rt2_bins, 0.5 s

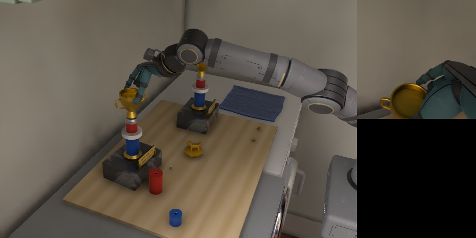R 704 198 269, 40 39 -83, 70 -72 0, 50, tips 12 -3 104, 13 81 106, 5 37 60. Base. Camera 281 936 702, 31 -80 -52, -92 -39 4

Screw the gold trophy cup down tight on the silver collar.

0 121 124 140 87 131 167 98 128 128 128 128 128 128 128 128 128 128 128 128
